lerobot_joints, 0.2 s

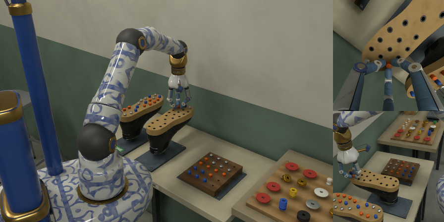R joints -45 44 -13 73 10 65 -95, 504 345 173, -1 -1 -100, -61 80 0, 15, tips 0 -15 146, 14 7 147, -13 7 146. Torso joints 537. Base. Camera -112 -859 862, 37 80 -47, 90 -43 -2
{"j1.pos": -45.3, "j2.pos": 44.3, "j3.pos": -12.6, "j4.pos": 72.5, "j5.pos": 9.7, "j6.pos": 64.8, "j7.pos": -95.4, "grip.pos": 10, "thumb_x.pos": 0.0, "thumb_y.pos": -15.4, "thumb_z.pos": 146.0, "index_x.pos": 13.7, "index_y.pos": 7.4, "index_z.pos": 146.6, "middle_x.pos": -13.4, "middle_y.pos": 7.4, "middle_z.pos": 146.1, "t1.pos": 536.9, "forward.pos": 0.0, "left.pos": 0.0, "turn_left.pos": 0.0}

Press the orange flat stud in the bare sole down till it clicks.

{"j1.pos": -45.2, "j2.pos": 43.6, "j3.pos": -12.6, "j4.pos": 71.7, "j5.pos": 9.5, "j6.pos": 66.3, "j7.pos": -95.2, "grip.pos": 12, "thumb_x.pos": 0.0, "thumb_y.pos": -16.0, "thumb_z.pos": 146.0, "index_x.pos": 14.9, "index_y.pos": 7.9, "index_z.pos": 146.5, "middle_x.pos": -14.1, "middle_y.pos": 8.3, "middle_z.pos": 146.1, "t1.pos": 536.9, "forward.pos": 0.0, "left.pos": -0.1, "turn_left.pos": 0.0}
